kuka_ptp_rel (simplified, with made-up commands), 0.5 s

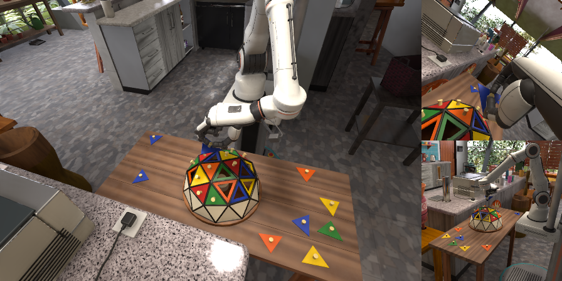R joints -25 14 120 -90 94 107, 539 -27 265, 10 -41 -91, 21 -88 42, 1, tips 24 50 154, 26 81 157, 9 64 92, -15 59 82, -31 58 74. Torso joints 541. Base. Camera 1008 186 789, -65 -29 -70, -36 93 -4

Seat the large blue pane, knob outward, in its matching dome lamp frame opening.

PTP_REL {A1 -14.70, A2 15.08, A3 -10.66, A4 -3.07, A5 21.40, A6 3.67}
GRIP(0.0)
